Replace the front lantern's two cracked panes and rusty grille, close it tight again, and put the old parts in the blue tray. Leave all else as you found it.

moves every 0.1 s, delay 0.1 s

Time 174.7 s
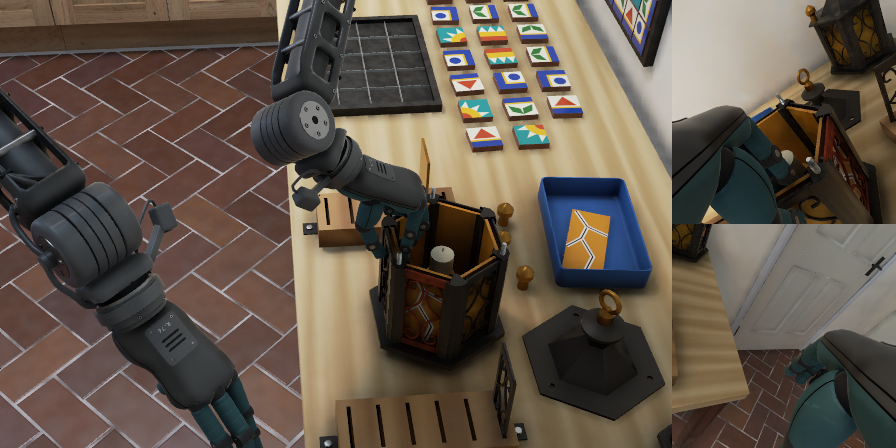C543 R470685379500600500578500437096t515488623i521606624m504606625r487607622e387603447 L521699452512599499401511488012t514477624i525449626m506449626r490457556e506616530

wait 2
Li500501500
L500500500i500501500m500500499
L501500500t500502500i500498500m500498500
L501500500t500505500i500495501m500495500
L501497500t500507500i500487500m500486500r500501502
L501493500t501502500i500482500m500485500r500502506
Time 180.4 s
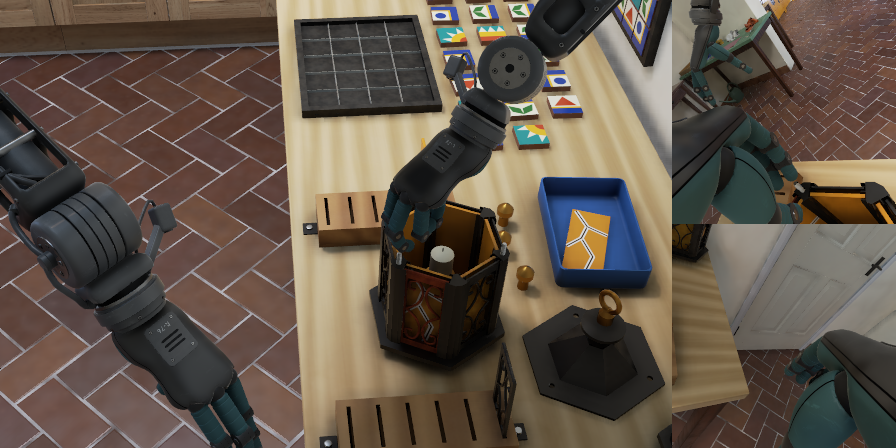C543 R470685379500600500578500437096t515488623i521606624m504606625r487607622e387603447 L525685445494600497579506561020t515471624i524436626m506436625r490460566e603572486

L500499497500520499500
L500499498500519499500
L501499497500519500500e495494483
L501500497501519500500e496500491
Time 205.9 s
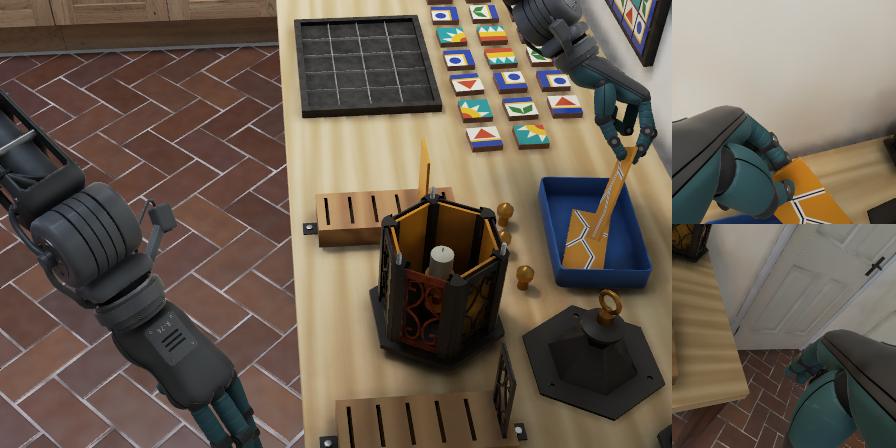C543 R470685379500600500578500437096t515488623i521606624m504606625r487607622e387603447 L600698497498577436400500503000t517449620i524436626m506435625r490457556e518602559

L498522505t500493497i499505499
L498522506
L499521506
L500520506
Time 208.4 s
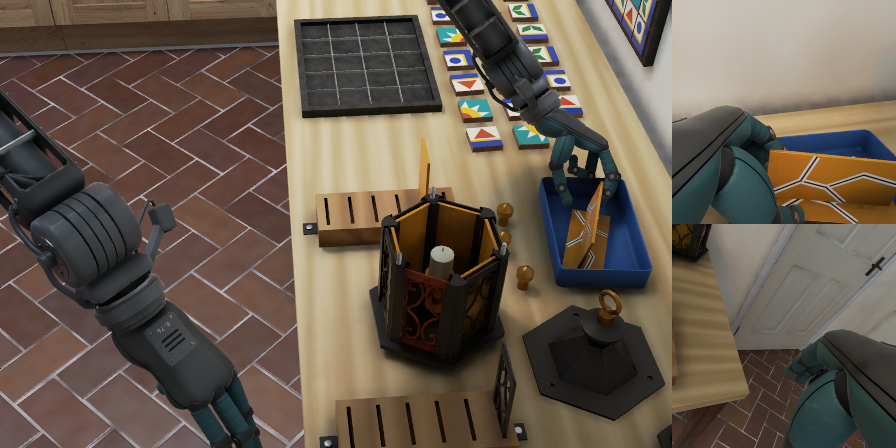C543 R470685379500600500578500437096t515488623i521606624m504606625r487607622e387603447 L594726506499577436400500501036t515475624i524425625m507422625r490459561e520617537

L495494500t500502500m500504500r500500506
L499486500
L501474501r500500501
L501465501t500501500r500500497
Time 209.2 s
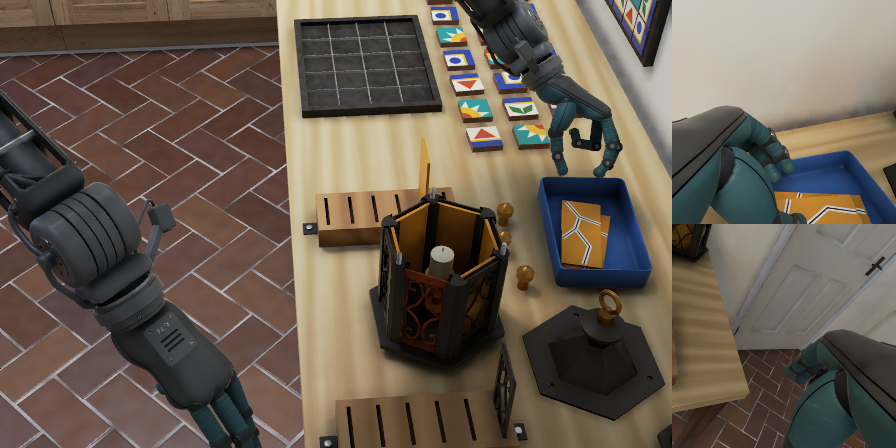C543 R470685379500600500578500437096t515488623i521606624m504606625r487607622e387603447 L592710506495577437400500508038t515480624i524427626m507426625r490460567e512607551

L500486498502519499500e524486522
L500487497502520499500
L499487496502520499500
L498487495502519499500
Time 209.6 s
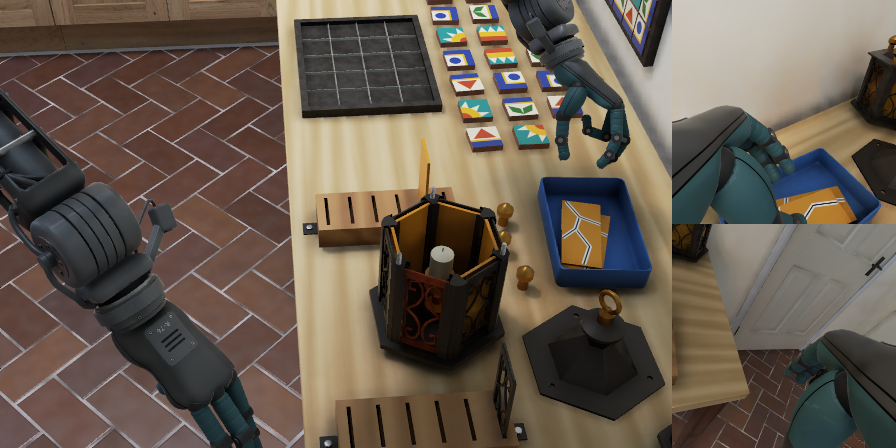C543 R470685379500600500578500437096t515488623i521606624m504606625r487607622e387603447 L591703505477580444407500538038t515480624i524427626m507426625r490460566e525600562

L497488494502519499500
L496489493502519498500
L496489492502519498500
L495490491502519499500e525489507
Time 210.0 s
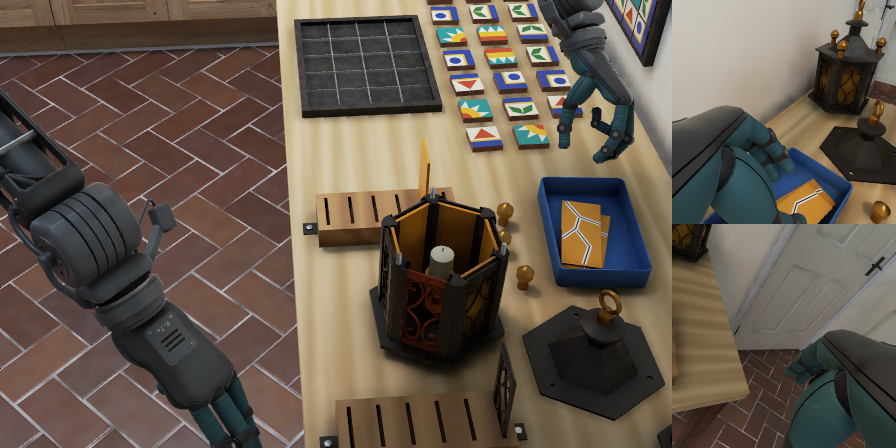C543 R470685379500600500578500437096t515488623i521606624m504606625r487607622e387603447 L589699503466582454420500560038t515480624i524427626m507426625r490460566e532596566

L495491491502519498500e526489505
L494492491502519498500
L493493490502519498500
L493493489501519498500
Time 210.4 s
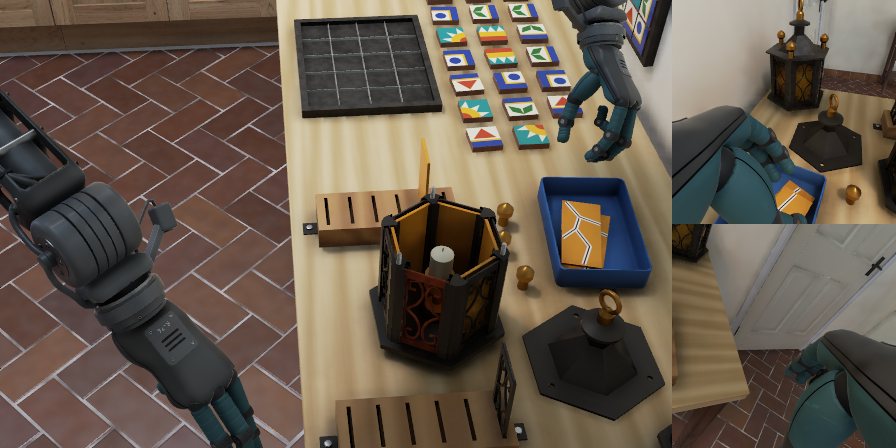C543 R470685379500600500578500437096t515488623i521606624m504606625r487607622e387603447 L586695499456584470443500582038t515480624i524427626m507426625r490460566e544591568

L492493488501519498500
L492494489501519498500
L492495489501519497500
L492495489500519497500
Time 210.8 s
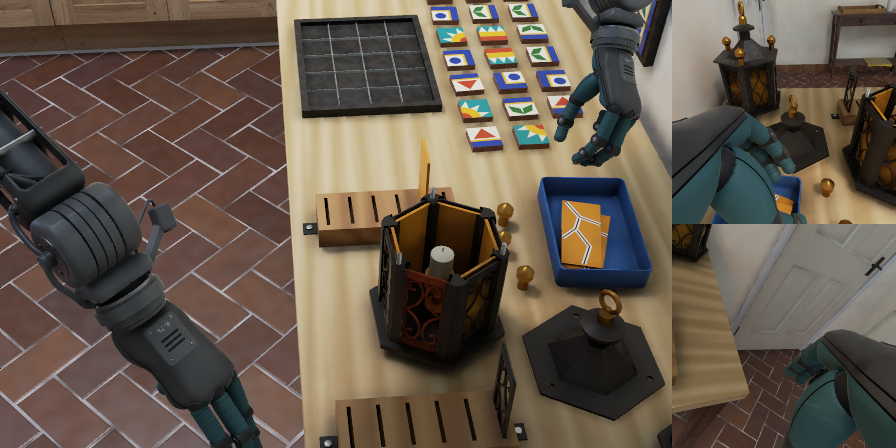C543 R470685379500600500578500437096t515488623i521606624m504606625r487607622e387603447 L582692495452586484469500595038t515480624i524427626m507426625r490460566e552589567

L491496489500519498500
L491497488501519498500
L491497488500519497500e520499491
L490497488500519497500
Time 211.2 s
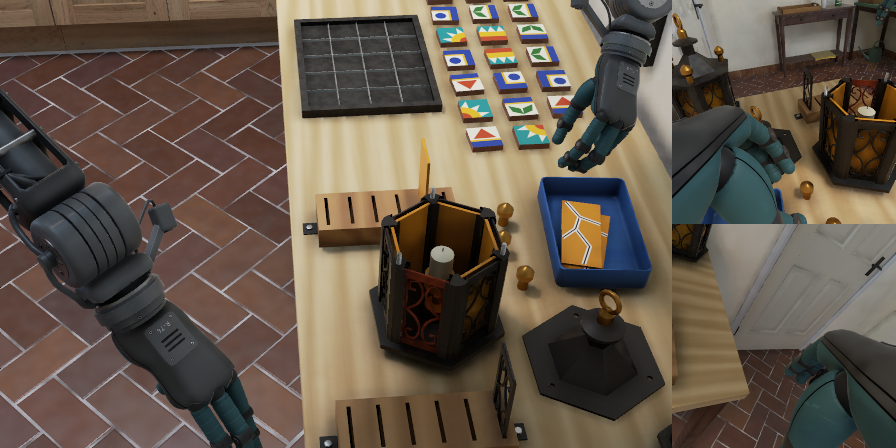C543 R470685379500600500578500437096t515488623i521606624m504606625r487607622e387603447 L579691491453588497493500600038t515480624i524427626m507426625r490460566e558589564

L490497489500519498500
L491497488500519498500
L490498488499519498500
L490498489499519497500
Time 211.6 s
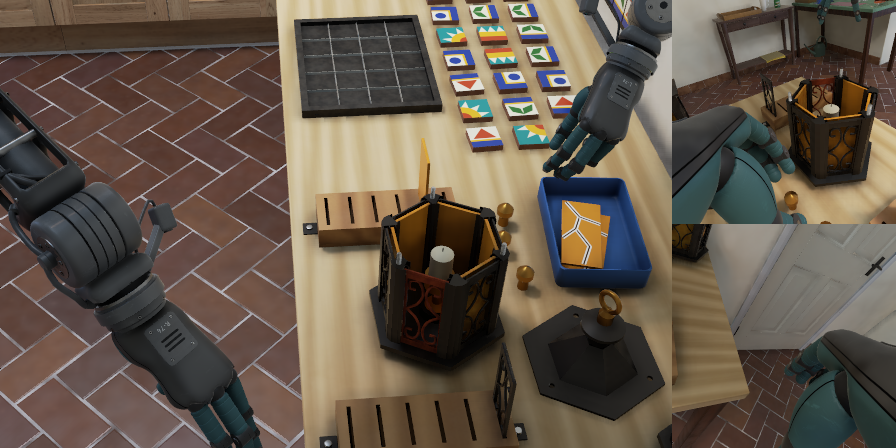C543 R470685379500600500578500437096t515488623i521606624m504606625r487607622e387603447 L575690487457590510522500598038t515480624i524427626m507426625r490460566e565590560

L490499489499519497500
L490498489499519498500
L490498489499519498500
L490498489499519498500
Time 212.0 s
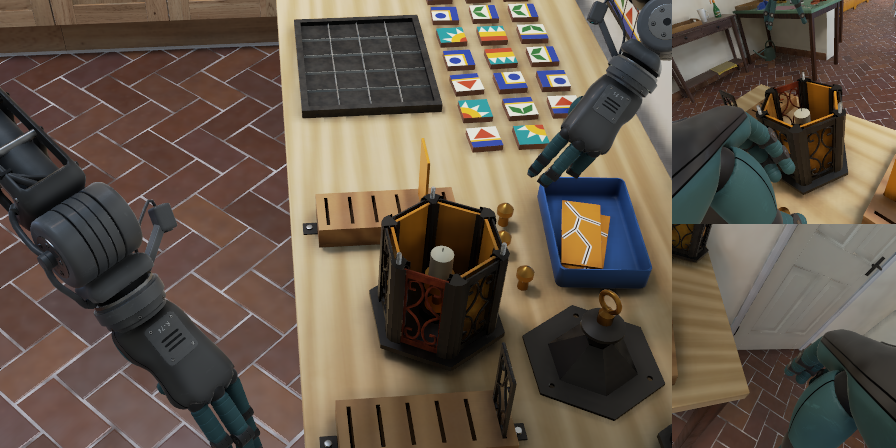C543 R470685379500600500578500437096t515488623i521606624m504606625r487607622e387603447 L570689482466592521552500585038t515480624i524427626m507426625r490460566e570593553

L489499489498519498500
L489499489498519498500
L489498490498519499500
L490498490498519499500
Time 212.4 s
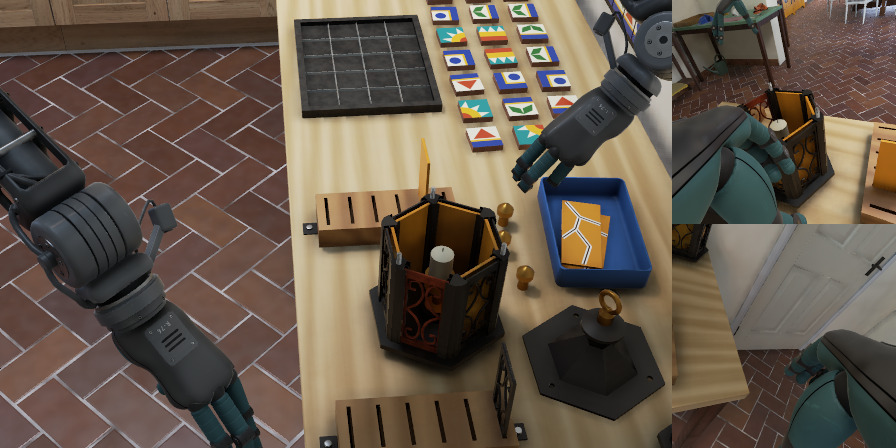C543 R470685379500600500578500437096t515488623i521606624m504606625r487607622e387603447 L567689478475593526572500570038t515480624i524427626m507426625r490460566e572596548

L490498490498519498500
L489499489498519498500
L489499490498519499500
L489498490498519499500
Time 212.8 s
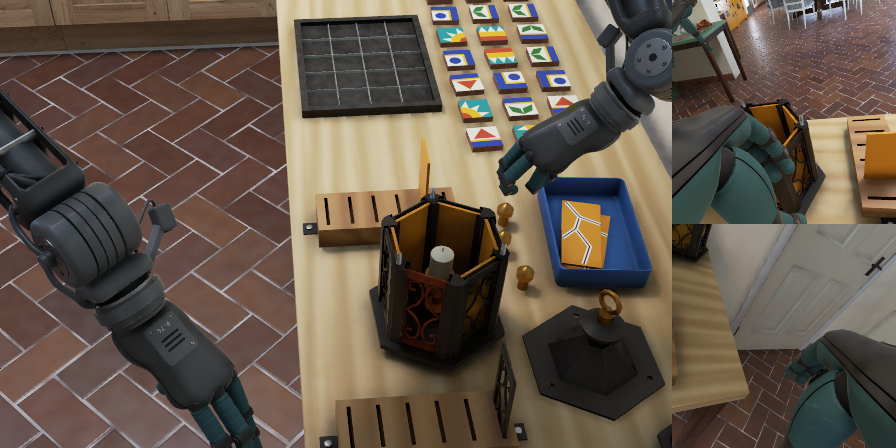C543 R470685379500600500578500437096t515488623i521606624m504606625r487607622e387603447 L563688474485594529589500546038t515480624i524427626m507426625r490460566e573599542

L490498490498519499500
L490499490497519500500
L490499490497519500500
L490498491498519500500
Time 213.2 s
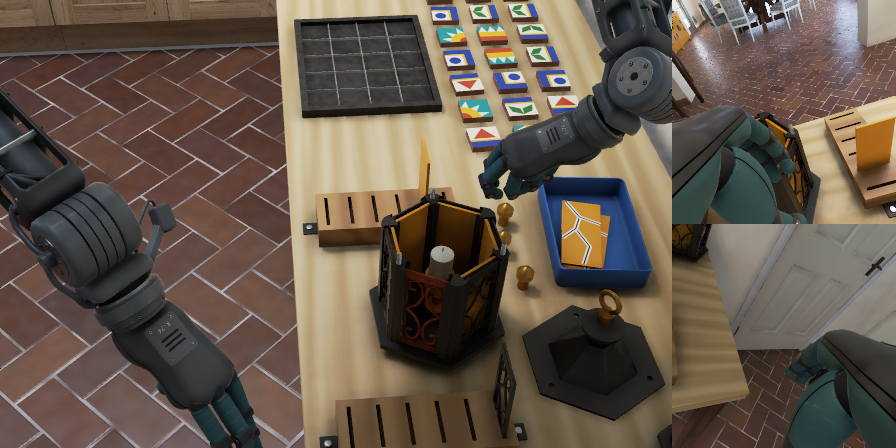C543 R470685379500600500578500437096t515488623i521606624m504606625r487607622e387603447 L559687470494596529598500519038t515480624i524427626m507426625r490460566e574603535

L490498490498519500500
L490499490497519500500
L490499491497518500500
L489498491498518500500
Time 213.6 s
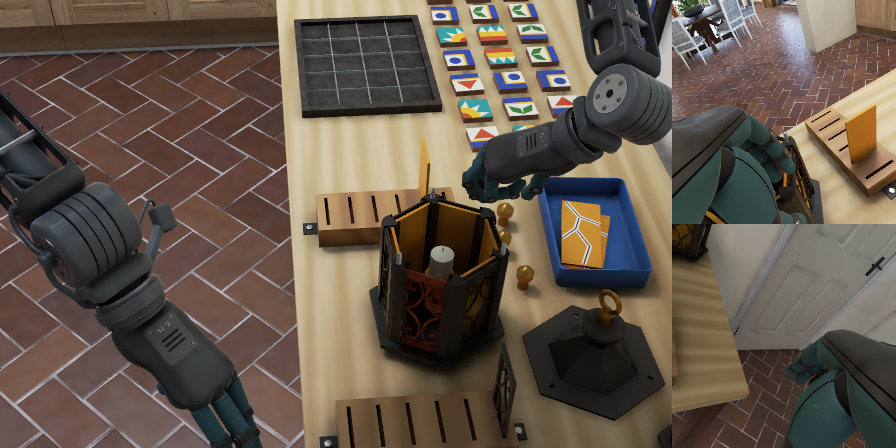C543 R470685379500600500578500437096t515488623i521606624m504606625r487607622e387603447 L554687465503597525599500486038t515480624i524427626m507426625r490460566e575606526

L489498491498519500500
L490498490497519501500
L491499491498519501500
L491499491498519501500
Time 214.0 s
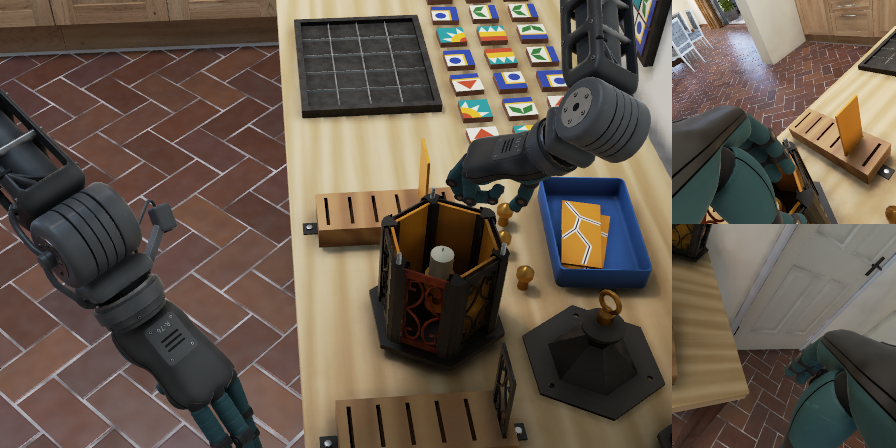C543 R470685379500600500578500437096t515488623i521606624m504606625r487607622e387603447 L550686461508598519591500459038t515480624i524427626m507426625r490460566e574609518

L490499491498519501500
L490498491498519502500
L491498491498519502500
L491499490498519501500
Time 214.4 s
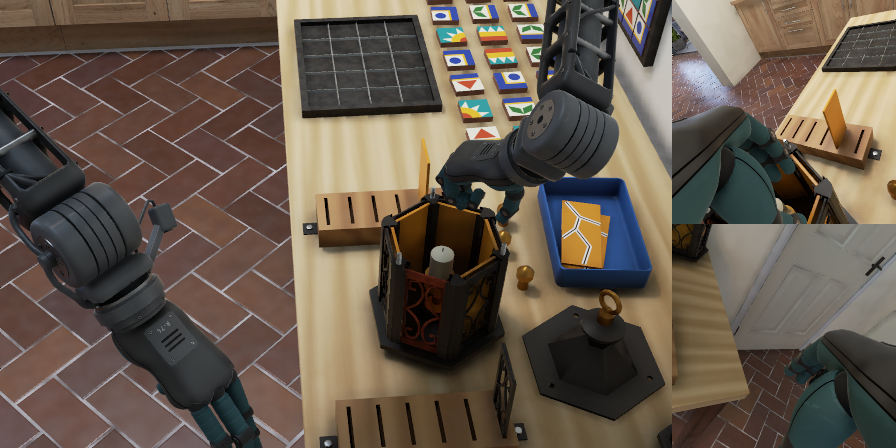C543 R470685379500600500578500437096t515488623i521606624m504606625r487607622e387603447 L546686457511598514578500438038t515480624i524427626m507426625r490460566e574610513

L490499491498519502500
L491499490498519502500
L491499491499519502500
L491499490499519502500e501499480
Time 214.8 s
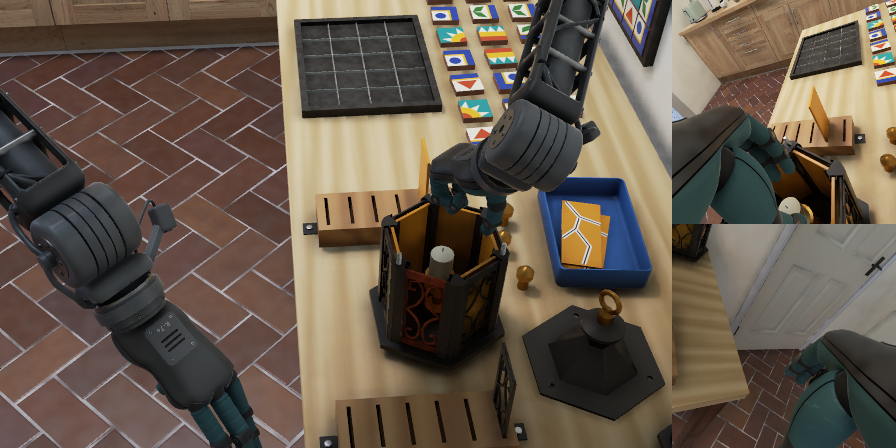C543 R470685379500600500578500437096t515488623i521606624m504606625r487607622e387603447 L542685452511599507554500416038t515480624i524427626m507426625r490460566e573611503

L491499490499519502500e505496478
L492499491499519502500e507493476
L490499491499519503500e508491473
L490500490500519503500e507489472
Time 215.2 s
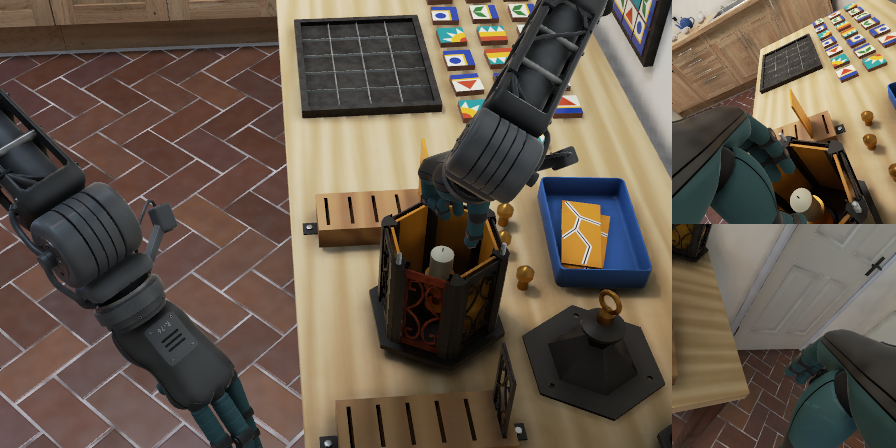C543 R470685379500600500578500437096t515488623i521606624m504606625r487607622e387603447 L538685448509600502527500404038t515480624i524427626m507426625r490460566e576608493

L491500490500519502500e504491472
L492500491500517502500e503490474
L495500495500510502500e503493484
L498500498500504501500
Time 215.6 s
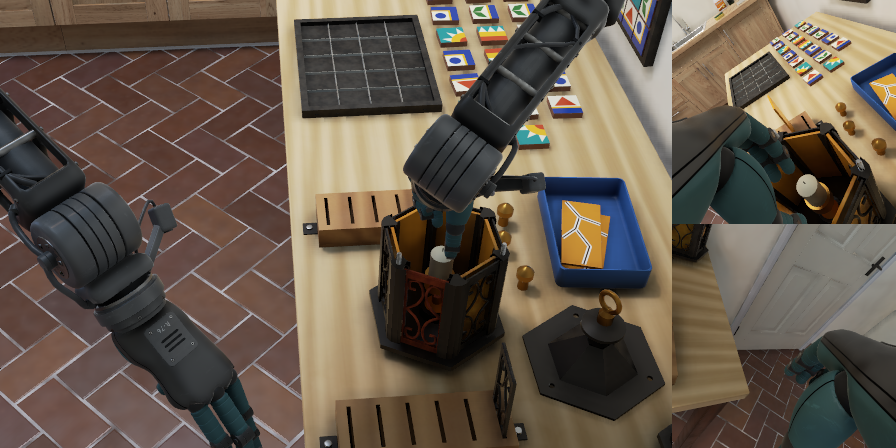C543 R470685379500600500578500437096t515488623i521606624m504606625r487607622e387603447 L535685444506600500504500400038t515480624i524427626m507426625r490460566e577605484

hold
hold
L497500496500507501500
L493500492500515502500e499492479
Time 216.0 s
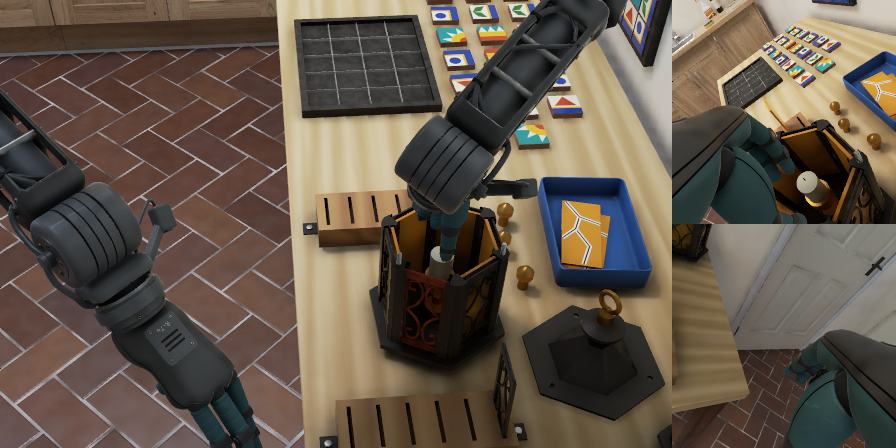C543 R470685379500600500578500437096t515488623i521606624m504606625r487607622e387603447 L534685444506600500500500400038t515480624i524427626m507426625r490460566e577604482

L490501489500519503500e498488471
L492503490500519502500e497488471
L494505493501517502500e495492478
L495505495501514502500
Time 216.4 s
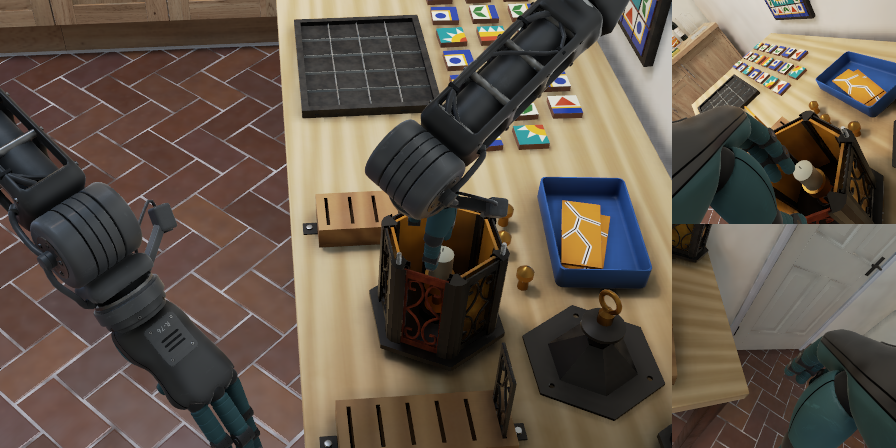C543 R470685379500600500578500437096t515488623i521606624m504606625r487607622e387603447 L530686440502600499472500404038t515480624i524427626m507426625r490460566e576600470

L498503497501508501500
hold
hold
hold
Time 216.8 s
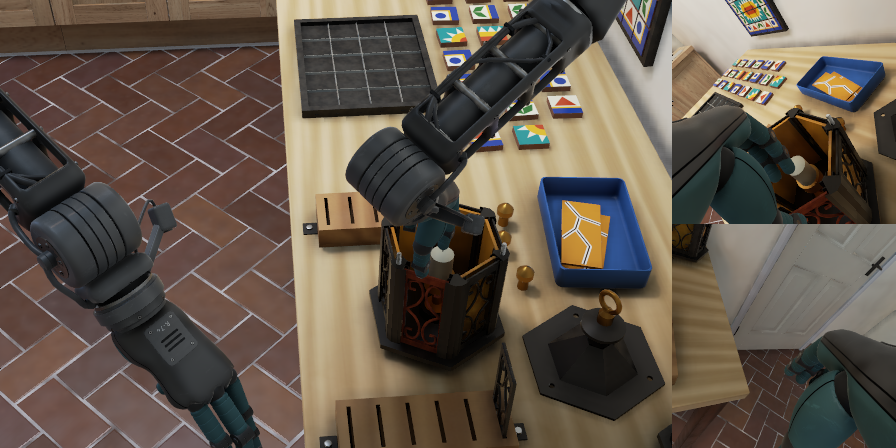C543 R470685379500600500578500437096t515488623i521606624m504606625r487607622e387603447 L530687438500600501462501407038t515480624i524427626m507426625r490460566e574600468

hold
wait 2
L499504500t500496500i500506499m500505500
L499508500
L499511500t500496500i500506500m500505500
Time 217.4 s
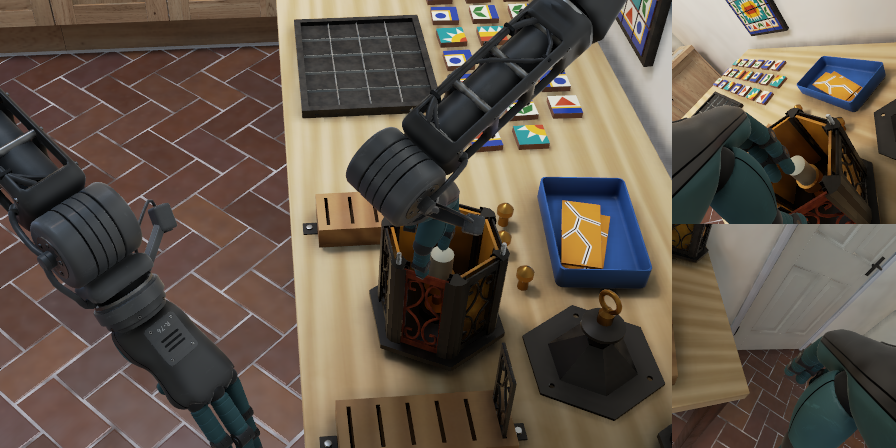C543 R470685379500600500578500437096t515488623i521606624m504606625r487607622e387603447 L530688438500600500462501407036t515479624i524428626m507427625r490460566e574600468

L500513500499500500500t500497500i500504500m500505500
L500515500t500497500i500504500m500505500
L500514500t500497500i500505500m500505500
L500512500t500496500m500505500
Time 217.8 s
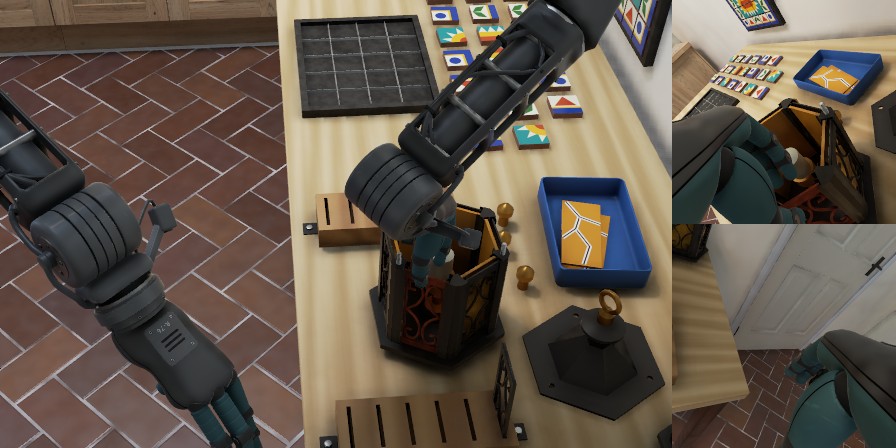C543 R470685379500600500578500437096t515488623i521606624m504606625r487607622e387603447 L529694438500600500462500407023t515474624i524436625m507435625r490460566e571602468

L500509500t500496500i500504500m500505500
L500505500t500496500i500505500m500505500
Lt500496500i500505500m500505500
Lt500496500i500505500m500505500
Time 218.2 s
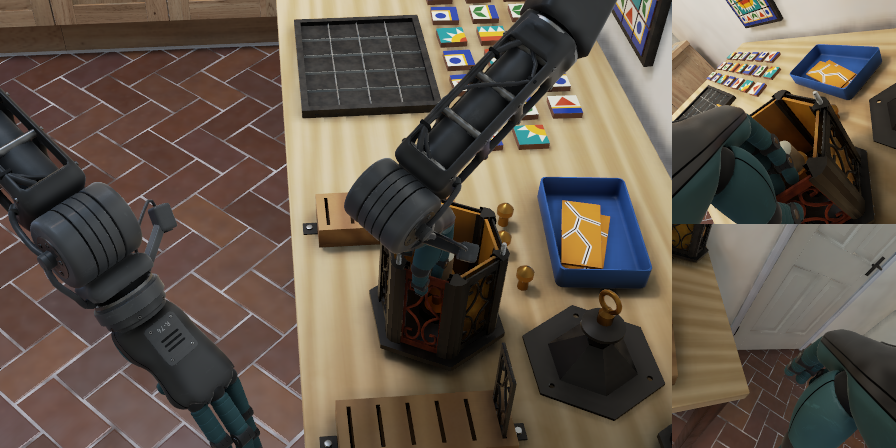C543 R470685379500600500578500437096t515488623i521606624m504606625r487607622e387603447 L529697438500600500462500407014t515470624i524440625m507441625r490460566e570603468

Lt500496500i500505500m500505500
Lt500496500i500505500m500505500
Lt500496500i499505500m500502500
Lt500496500i499500499m500500499
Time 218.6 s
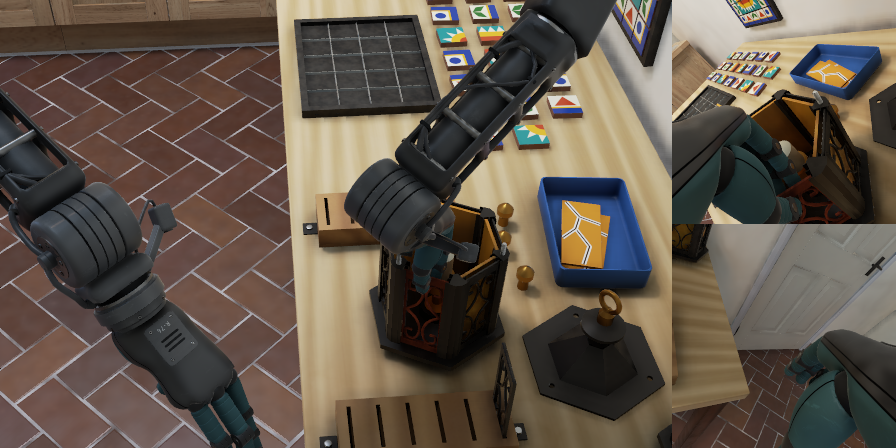C543 R470685379500600500578500437096t515488623i521606624m504606625r487607622e387603447 L529697439500600500462500407003t515465624i524446626m507446626r490460566e570603468

Lt500496500i499500499
Lt500497499i499505499m499504499
L500500500t500492497i499509498m499507498r500499498
Lt501486495i498512496m499510496r500500497
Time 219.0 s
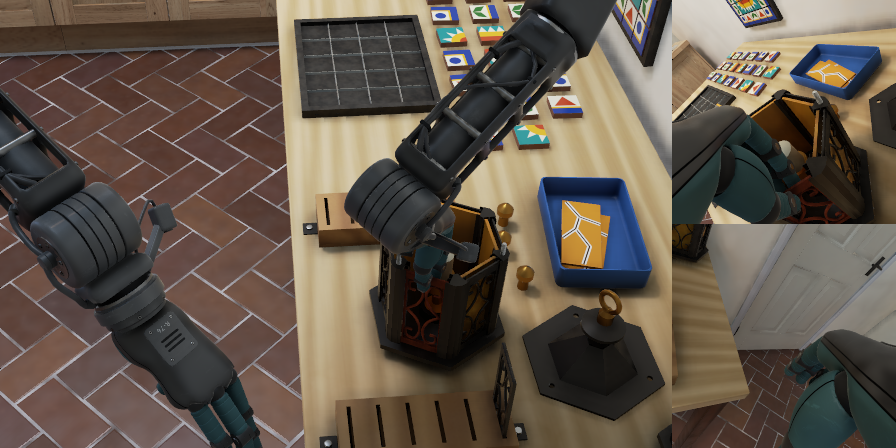C543 R470685379500600500578500437096t515488623i521606624m504606625r487607622e387603447 L529697438500600500462500407001t515462624i524446626m507446625r490460566e570603468

Lt501484494m499509495r500500497
L499499499m499508496r500500497
L500497499r500500497
L500494499r500500497
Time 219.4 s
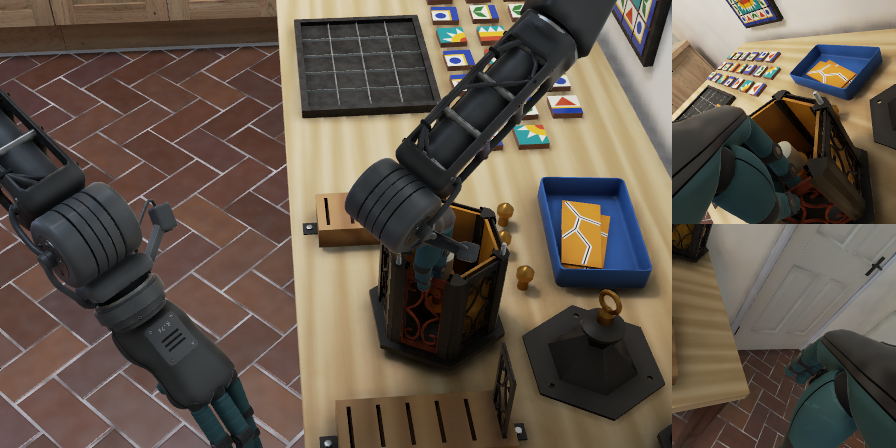C543 R470685379500600500578500437096t515488623i521606624m504606625r487607622e387603447 L529697439500600500462500407000t515462624i525449626m506448625r490460563e570603468

L500490499t502484494r500500497
L499483499
L500478499r500499497
L500473499e513488497
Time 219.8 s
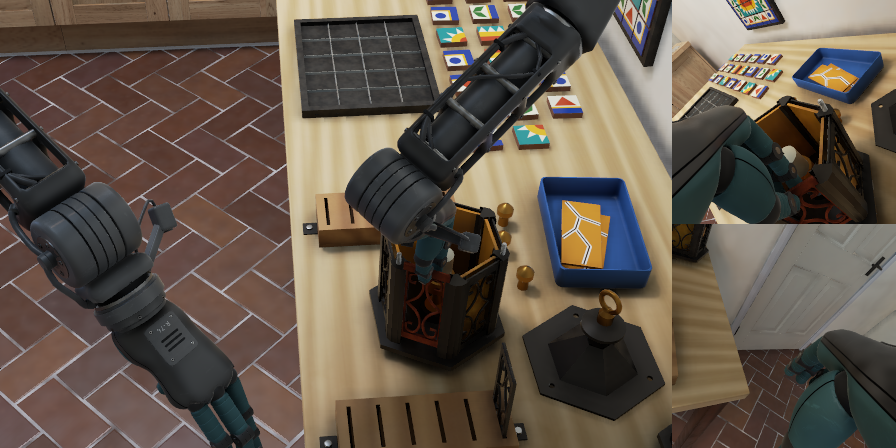C543 R470685379500600500578500437096t515488623i521606624m504606625r487607622e387603447 L529692439500600500462500407000t515462624i525448626m506448625r490460559e573601469

L500469499e516481490
L500467499i496510496r500499499e517474485
L500466500e515474486
L500466500e514473486
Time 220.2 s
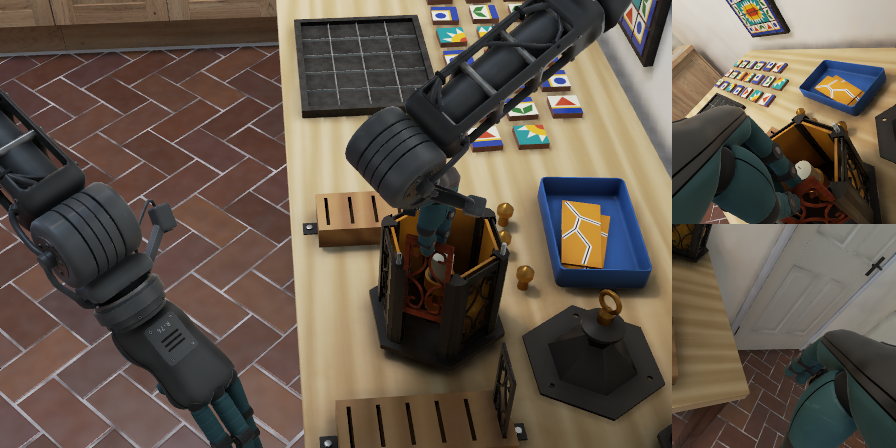C543 R470685379500600500578500437096t515488623i521606624m504606625r487607622e387603447 L529680438500600499462499407000t515462624i524448626m506448625r490458557e578594465

L500468501e512477489
L500470500
L500472500501499501500e508494504
L501476500501497501500
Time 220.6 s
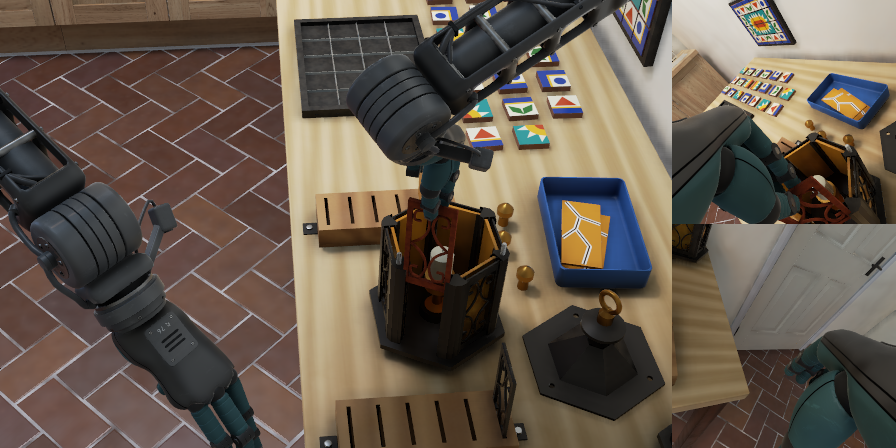C543 R470685379500600500578500437096t515488623i521606624m504606625r487607622e387603447 L529666438500600499462499407000t515462624i523448626m506448625r490458556e584585461

L501479501501494501500
L503482502500490501500
L505485503500486502500
L507489505501483502500
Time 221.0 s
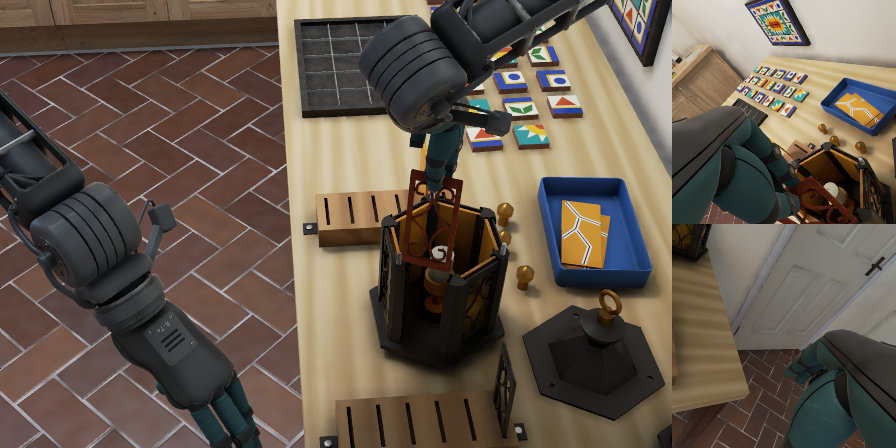C543 R470685379500600500578500437096t515488623i521606624m504606625r487607622e387603447 L530657439499600500471500404000t515462624i523448626m506448625r490458556e588583464

L508492506501482502500
L509494507500481503500
L511495508500481503500
L512496508500481503500
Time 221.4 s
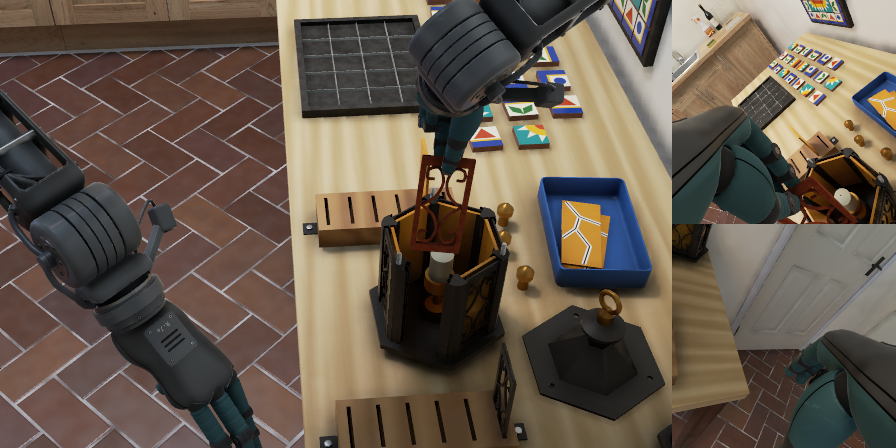C543 R470685379500600500578500437096t515488623i521606624m504606625r487607622e387603447 L533653441495600500497499400000t515462624i523448626m506448625r490458556e593582473

L511498509500482503500
L512499509500482503500
L512500509499481503500t501484494m500507496r500499499
L512500509499481502500
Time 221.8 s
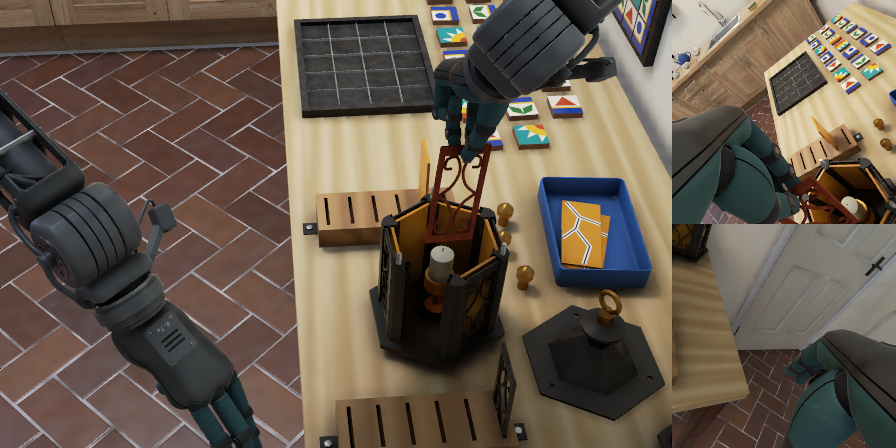C543 R470685379500600500578500437096t515488623i521606624m504606625r487607622e387603447 L538652445491600497529500404000t515462624i523448626m506448625r490458556e600580489

L512501509499482502500
L512501509499482503500
L512501509499481503500
L512502509498481502500
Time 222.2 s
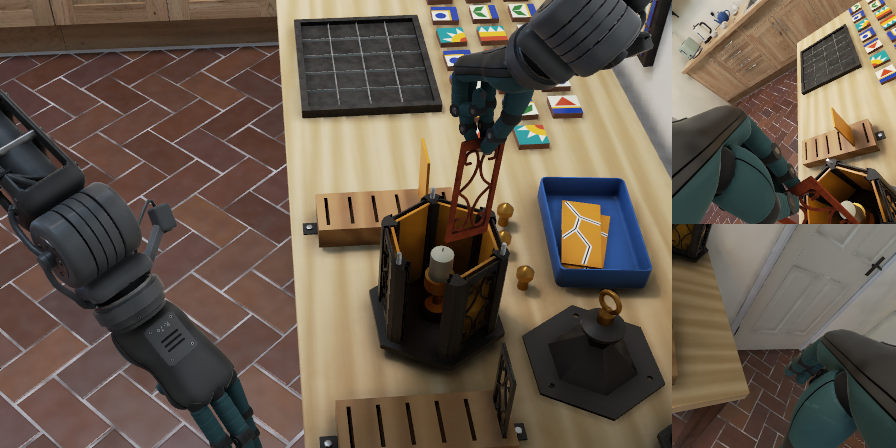C543 R470685379500600500578500437096t515488623i521606624m504606625r487607622e387603447 L543652449489599493551500414000t515462624i523449626m506448625r490457555e602579500

L511502509498482502500
L511502510498482502500
L511502509498481502500e502486530
L512502509498481502500
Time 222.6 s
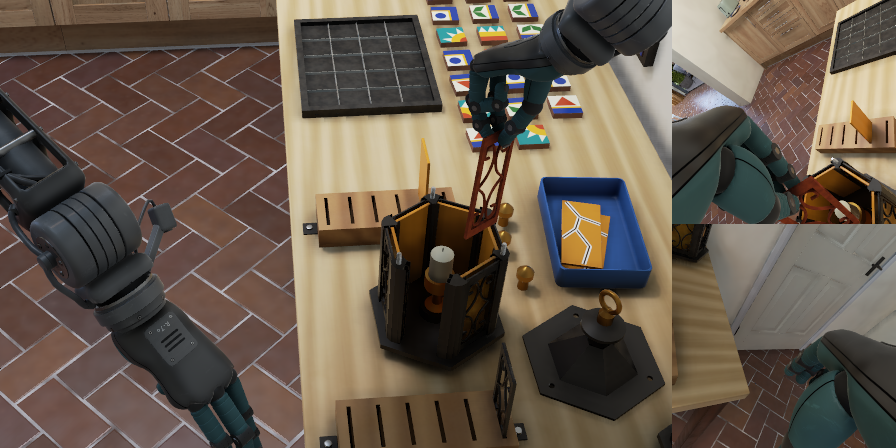C543 R470685379500600500578500437096t515488623i521606624m504606625r487607622e387603447 L548653453489599488573500432000t515462624i523449626m506448625r490457555e603575514

L512502509498482502500
L511503509498482501500
L510503509497481501500
L511503509497481501500
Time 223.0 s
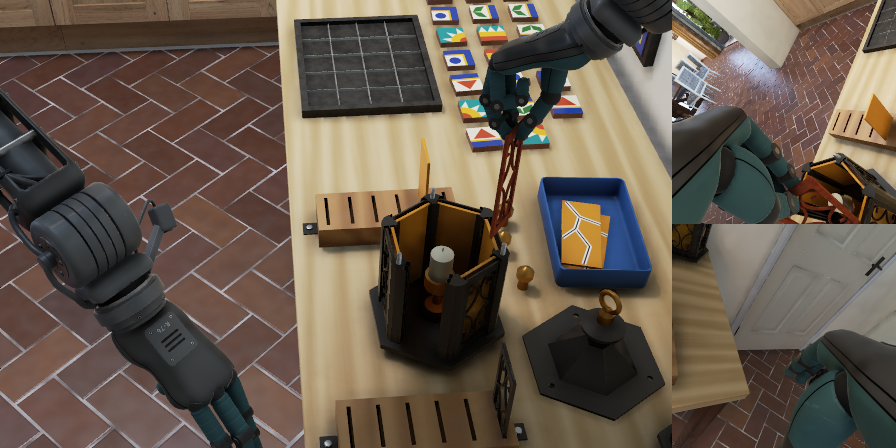C543 R470685379500600500578500437096t515488623i521606624m504606625r487607622e387603447 L553654456491598482589500455000t515462624i523449626m506448625r490457555e603570526

L511503509497482501500
L511503509497482501500
L511502510497481501500
L511502510497481500500
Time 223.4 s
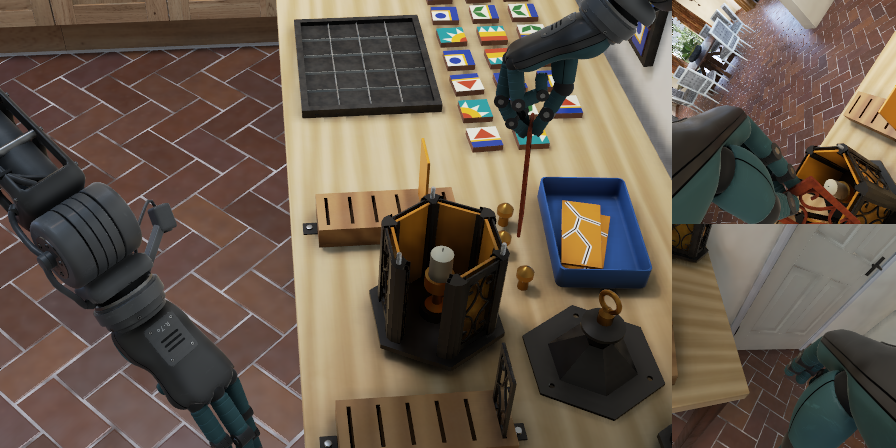C543 R470685379500600500578500437096t515488623i521606624m504606625r487607622e387603447 L557656460496597476598500482000t515462624i523449626m506448625r490457555e600564538

L510503509498481500500
L510503508498482500500
L510503509497482500500
L510503509497481500500
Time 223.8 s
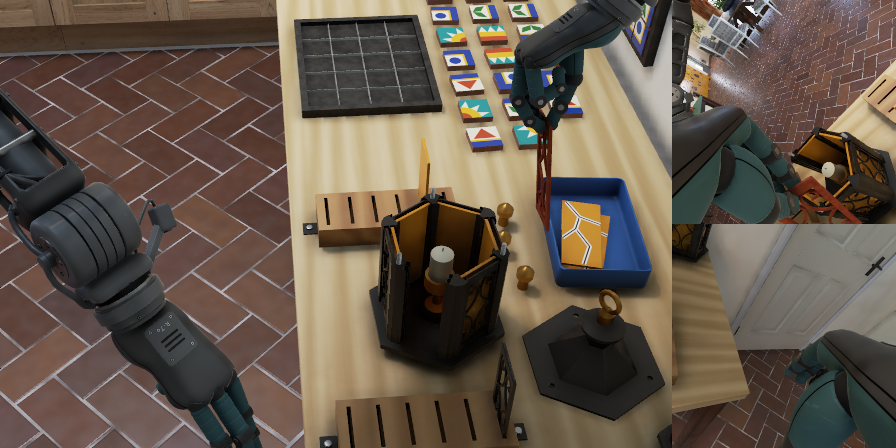C543 R470685379500600500578500437096t515488623i521606624m504606625r487607622e387603447 L563657464504596472599500513000t515462624i523449626m506448625r490457555e596556548

L510502509497481500500
L510502508497482499500
L510503509497482499500
L510503509498481499500
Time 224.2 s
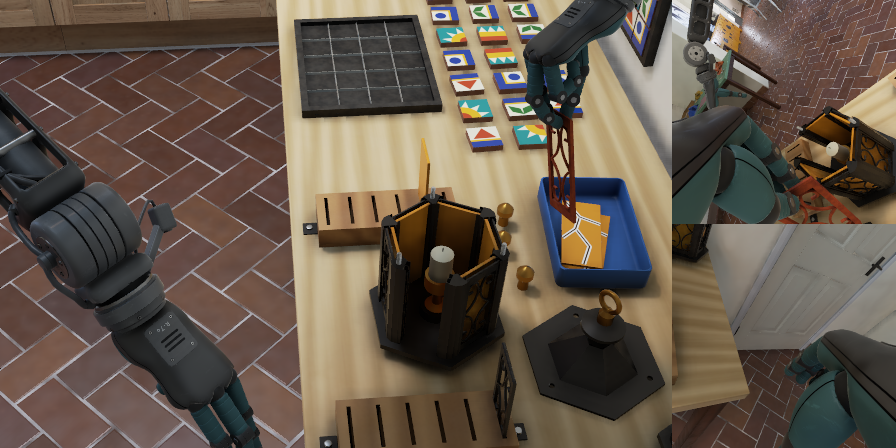C543 R470685379500600500578500437096t515488623i521606624m504606625r487607622e387603447 L567658468513595471591500541000t515462624i523449626m506448625r490457555e593550554

L510503508498481499500
L510503508497482499500
L510502508498482498500
L508502506499486498500
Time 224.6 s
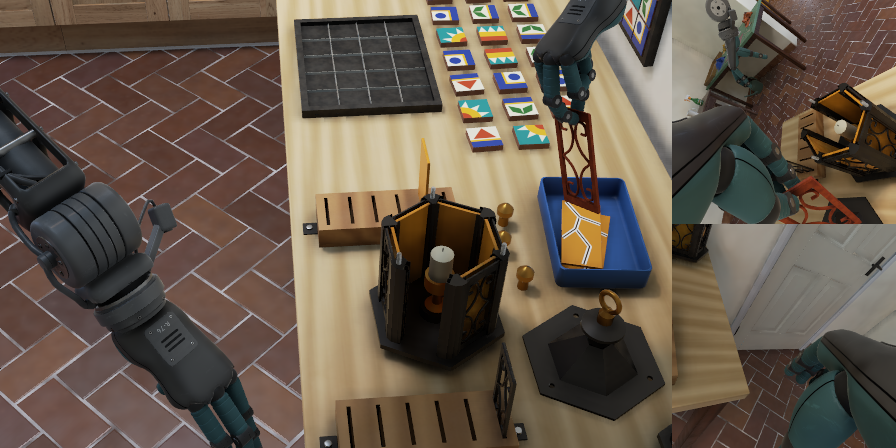C543 R470685379500600500578500437096t515488623i521606624m504606625r487607622e387603447 L572659471521594472579500562000t515462624i523449626m506448625r490457555e592547556

L504501503498491499500
L504501503499493499500
Re500501500 L504501504499493499500e501496498
Re499500500 L504501504500492499500e502496498
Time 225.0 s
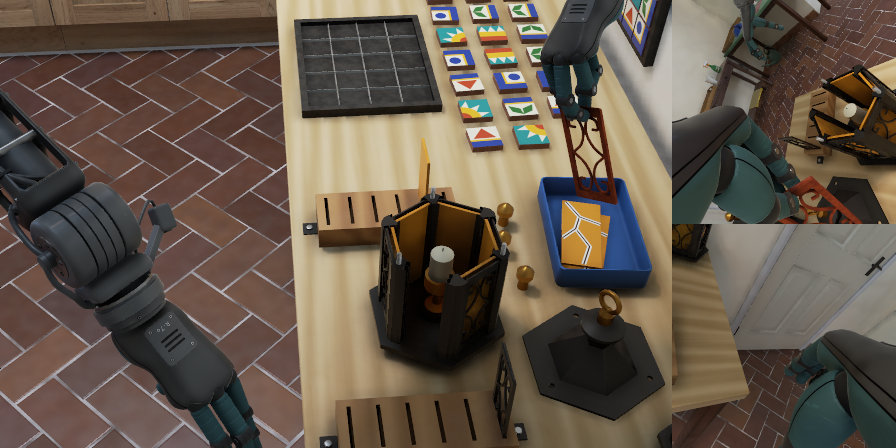C543 R470685379500600500578500437096t515488623i521606624m504606625r487607622e387603447 L574660473527593475567500574000t514462624i523449626m506448625r490457555e591545557

L505502505500489499500e502498498
L508502506499484498500
L510503507498482497500
L510503507498482497500
